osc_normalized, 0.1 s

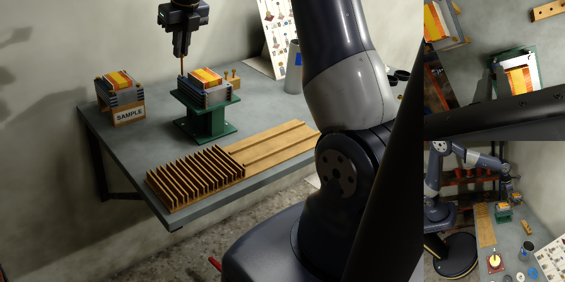R 632 -42 203, 21 0 -98, 0 -100 0, 10. Base. Camera -153 405 566, 67 -47 -58, -56 -83 1

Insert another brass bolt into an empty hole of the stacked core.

[0.003, 0.001, -0.033, 0.000, 0.000, 0.000, 1.00, 0.000, 0.000, 0.000]
